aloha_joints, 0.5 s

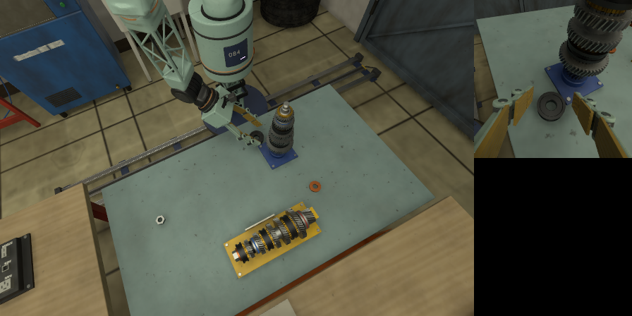R joints 38 55 137 100 43 -18, 554 -127 797, 38 55 -74, 82 -57 0, 84. Torso joints 153. Camera 1006 -376 1618, -42 14 -90, 45 89 -7
[0.670, 0.957, 2.393, 1.737, 0.744, -0.308, 0.48, 0.153]

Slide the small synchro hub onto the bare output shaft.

[0.671, 1.005, 2.380, 1.780, 0.750, -0.363, 0.48, 0.153]
